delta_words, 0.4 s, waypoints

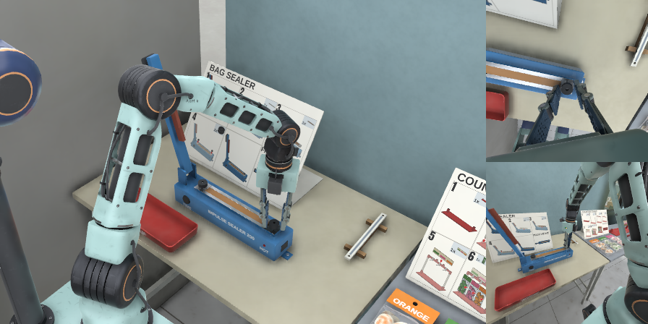R 94 1044 1084, -1 100 -1, 98 1 -21, 33. Base. Camera 1143, 1 62 78, 100 -1 0

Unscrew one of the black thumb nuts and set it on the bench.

R tipaway 0 close 16
